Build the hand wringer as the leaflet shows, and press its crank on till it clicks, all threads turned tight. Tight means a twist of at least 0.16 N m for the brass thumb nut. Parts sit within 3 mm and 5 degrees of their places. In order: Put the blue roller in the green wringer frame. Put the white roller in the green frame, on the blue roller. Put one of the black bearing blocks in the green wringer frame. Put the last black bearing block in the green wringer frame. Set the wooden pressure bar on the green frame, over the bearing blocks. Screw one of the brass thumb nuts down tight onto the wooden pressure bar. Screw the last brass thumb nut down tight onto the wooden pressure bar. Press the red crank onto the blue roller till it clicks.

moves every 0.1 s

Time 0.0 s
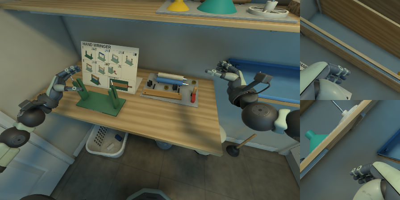C548 R562557341434494575575511566081t513490603i518589604m503590605r489590602e628554245 L436570343595490531533538413081t513510603i518411604m503411605r489410602e381595239

R500499499 L500499499
B503502505
B509509516
B518518533
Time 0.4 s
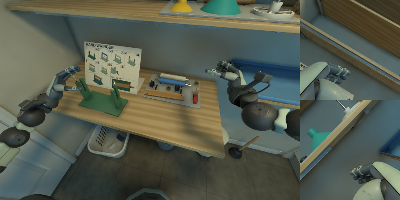C547 R562557341434493575574511566081t513490603i518589604m503590605r489590602e628554244 L436569344595490531532538414081t513510603i518411604m503411605r489410602e381595241

B526528548
B533535561
B537540568
B538542572
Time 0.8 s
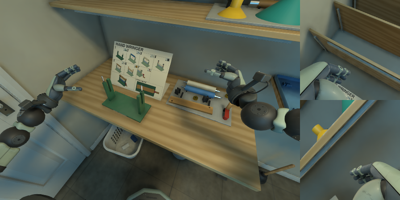C548 R562557341434494575574511566081t513490603i518589604m503590605r489590602e630553239 L436570343594490531533538413081t513510603i518411604m503411605r489410602e384595240

B537541572
B535538567
R501498495 L501498495 B531533558
B524526546
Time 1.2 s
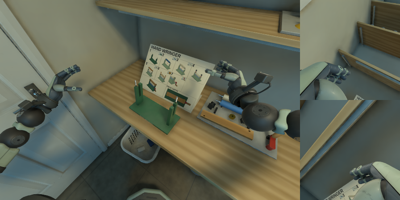C548 R562557340434494575574511566081t513490603i518589604m503590605r489590602e629554244 L436570343595489531533538413081t513510603i518411604m503411605r489410602e382595238

B516517531
B507507514
hold
hold
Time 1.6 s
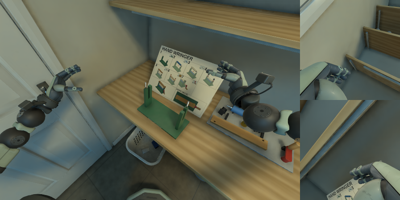C548 R563557340434494575575511566081t513490603i518589604m503590605r489590602e630555243 L437570342595489531532538413081t513510603i518411604m503411605r489410602e383595238

hold
hold
hold
hold
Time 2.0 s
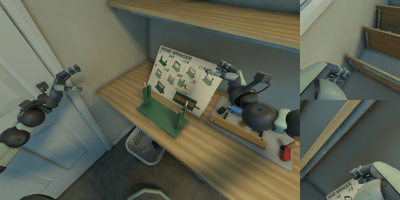C548 R562557341434494575575511566081t513490603i518589604m503590605r489590602e628554245 L436570343595490531533538413081t513510603i518411604m503411605r489410602e382595239

hold
hold
hold
hold
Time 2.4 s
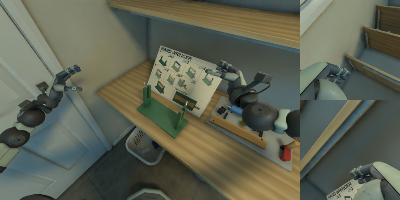C548 R562557341434493575574511566081t513490603i518589604m503590605r489590602e628554245 L436570343595490531532538413081t513510603i518411604m503411605r489410602e381595239

R511509500498500496500t500503501i500497501m500497500r500497500 L507505501503503505500
R524519501496500491500t500506501i500494501m500493500r500493500 L515509503506505512500
R536527502495500488500t500509501i500491501m500490500r500491500 L524513506508507517500
R543531503494500486500t500511500i500490500m500489500r500490500 L530515508509509520500e495448536
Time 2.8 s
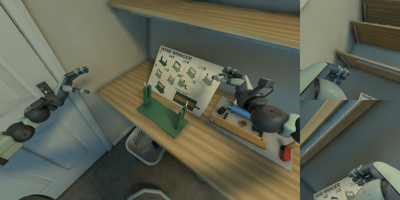C548 R573566342434507575575505565072t513497605i518581606m503582605r490582602e631562239 L443575345597504523518550415081t513510603i518411604m503411605r489410602e380589245

R547535504493500485500t500511500i500490500m500489500r500489500 L532519509511510523500e500430547
R548537504493500484500t500508500m500493500r500493500 L535523508512511524500e510435554
R548538503493500484500t500513500i500493500m500495500r500494500 L537525507512512524500e518452551
R548538502493500484500t500502500i500499500m500499500r500499500 L538527506512512524500e522466546
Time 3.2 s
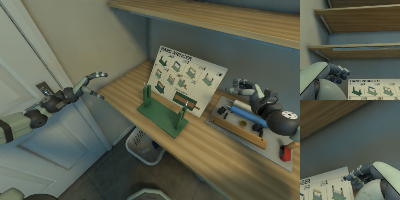C548 R593583343438529573575495566050t513509605i518571605m503573605r490573602e632574228 L458586348593535510484564425081t513510603i518411604m503411605r489410602e383564264

R548537501492500484500t500502500i500498500m500497500r500497500 L537529505512511524500
R548536500493500484500t501511499i500493500m500495500 L535531504511511524500
R548537500493500484500t502528494i500484498m500491499 L533530503511510523500
R547538500493500484500t500498500i500499500m500499500 L530529502510509521500
